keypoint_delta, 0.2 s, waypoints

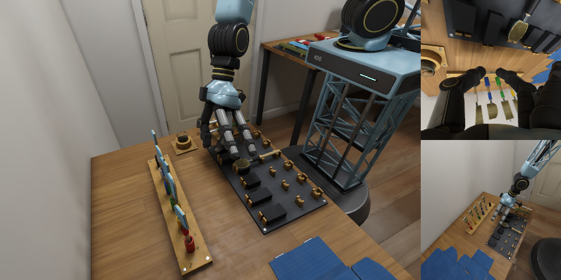R -11 396 468, -19 88 -44, 62 -24 -75, 21, tips 0 -23 176, 30 123 158, 0 21 178, -30 121 160. Camera 495, -3 64 77, 100 4 0

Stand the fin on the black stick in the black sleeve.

R512498488534512518531510516t500500500i500502499m500500500r500504496
